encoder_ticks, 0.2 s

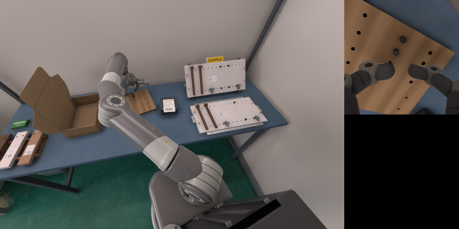R joints -39 73 -71 58 34 91 22, 789 115 68, 10 -11 -99, 44 -89 14, 19, tips 0 -23 158, 30 125 157, 0 20 160, -30 125 157. Torso joints 735. Base. Head -23 53. Camera 9 128 746, 56 -24 -79, -39 -92 0
1599,2881,1238,2712,2437,3085,2303,19,0,-23,158,30,125,157,0,20,160,-30,125,157,735,0,0,2048,1789,2647

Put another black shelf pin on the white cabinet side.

1636,2907,1254,2634,2414,3125,2306,19,0,-22,158,30,125,157,0,20,160,-30,125,157,735,0,0,2048,1790,2647
